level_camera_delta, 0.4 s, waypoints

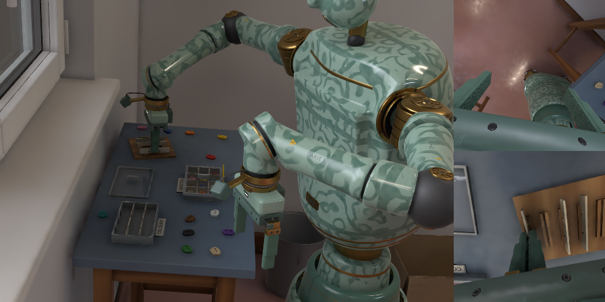R -144 834 1777, -1 100 0, -26 0 96, 1. L 98 678 1061, 1 100 1, -39 0 92, 110. Base. Camera 868, 3 42 91, 100 -7 0

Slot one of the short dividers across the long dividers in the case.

R499473431494506501499 L500500500 B500500500
